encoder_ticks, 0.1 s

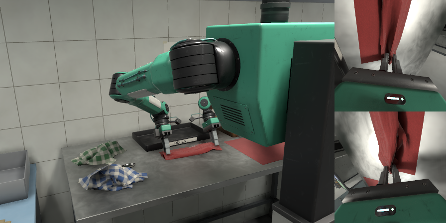R joints 68 33 -97 78 101 -86 -38, 529 -191 28, -50 8 -86, 85 -14 -51, 12. L joints 76 9 -112 59 109 -86 -53, 570 60 26, -49 9 -87, -85 15 50, 12. Torso joints 781. Base. Camera -508 642 567, 85 -46 -27, -48 -87 -3
2826,2424,943,2932,3194,1072,1619,12,2912,2145,777,2715,3294,1071,1448,12,781,0,0,2048

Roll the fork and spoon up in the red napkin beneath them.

2830,2427,946,2939,3196,1068,1623,12,2916,2148,780,2721,3294,1068,1452,18,781,0,0,2048
